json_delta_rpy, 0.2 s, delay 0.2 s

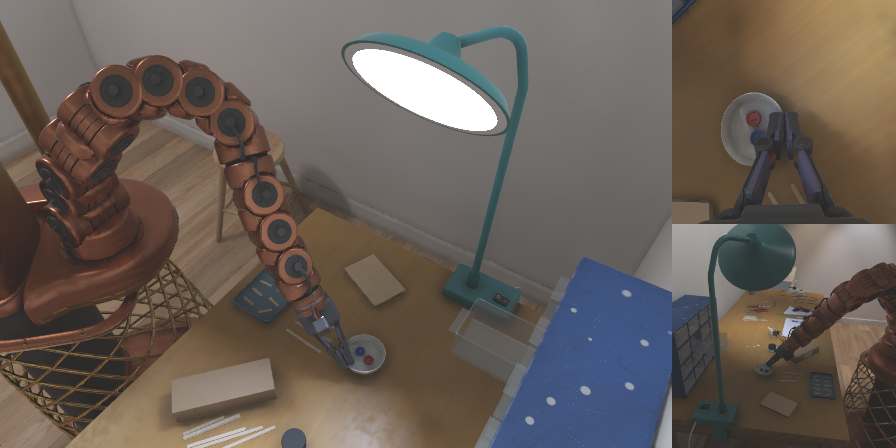R 538 -361 43, 37 -51 -78, -93 -27 -26, 4. Camera 462 -867 928, 10 70 -71, 99 -17 -3

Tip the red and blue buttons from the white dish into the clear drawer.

{"arm": {"position": {"x": 14.4, "y": -10.4, "z": 39.0}, "rotation": {"roll": 0.1, "pitch": 0.1, "yaw": 1.2}, "grip": 0.00}}
